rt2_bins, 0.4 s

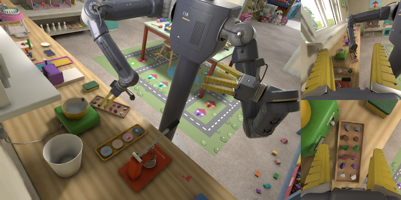R 489 -199 800, 19 -45 -87, -92 -38 0, 110. L 406 278 1216, 12 -99 -7, -99 -12 -1, 110. Camera 1007 461 1542, -62 -44 -65, -67 73 15

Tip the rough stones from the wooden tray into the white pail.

0 134 113 95 128 128 128 0 128 128 128 128 128 128 0
